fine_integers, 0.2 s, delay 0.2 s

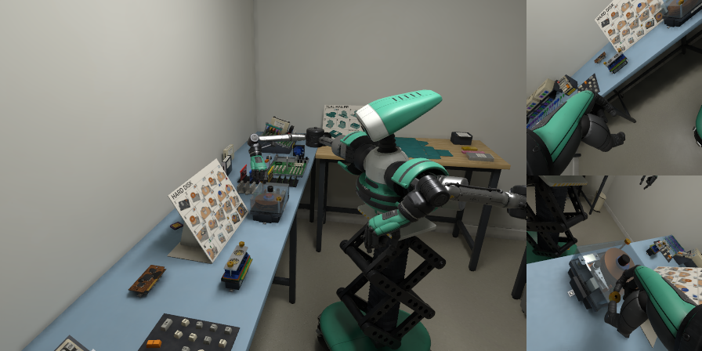R 445 -418 109, 0 0 -100, 0 100 0, 8, tips 18 30 107, 18 62 107, 6 45 63, -10 43 56, -22 42 51. L 330 403 224, -1 0 -100, -87 50 1, 21, tips 15 -22 125, 15 -72 126, 7 -43 74, -10 -40 66, -21 -39 60. Base. Camera 834 1079 762, -24 -90 -37, -96 26 -2
44534,-41833,10938,-67,31385,42,803,1771,3040,10662,1849,6217,10724,619,4470,6255,-1048,4299,5618,-2195,4208,5096,33000,40262,22378,15649,-27126,-10,2077,1456,-2194,12479,1509,-7208,12588,657,-4335,7384,-1007,-4045,6630,-2096,-3926,5958,0,0,0

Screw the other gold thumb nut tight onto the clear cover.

44556,-41949,10936,6464,30704,20,0,1708,3343,10449,1919,5723,10507,621,4475,6253,-1070,4327,5612,-2154,4209,5086,32988,40292,22375,15650,-27126,-6,2064,1467,-2164,12482,1503,-7191,12585,653,-4329,7387,-1012,-4047,6644,-2106,-3890,5925,3,-25,-1
